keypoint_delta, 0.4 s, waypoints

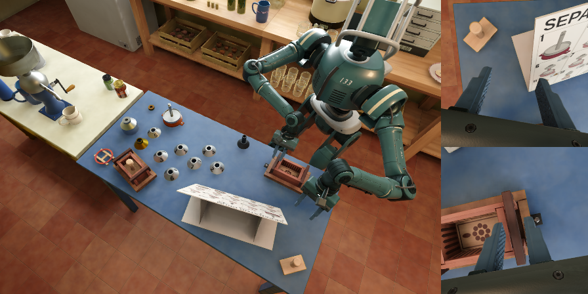R 274 1030 596, -22 91 -36, -86 0 51, 25. L 304 874 288, -29 92 -27, -68 0 73, 56. Base. Camera 1152, 0 85 53, 100 0 0

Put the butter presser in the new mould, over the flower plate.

R450437545497501502500502506 L502480440 B500500500
